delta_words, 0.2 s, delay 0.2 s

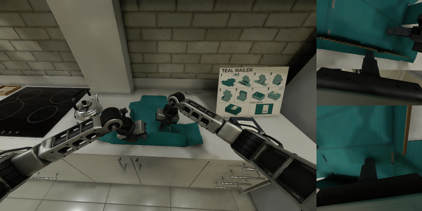R 15 488 368, -32 95 1, 95 32 2, 0. L -69 445 280, 39 89 24, 91 -41 2, 0. Base. Head 0 41. Camera 1324, 0 66 75, 100 0 0

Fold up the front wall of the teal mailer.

R right 1 down 3 near 1 tipaway 0 open 1 L left 1 down 19 away 21 tipaway 0 open 1 B500500500
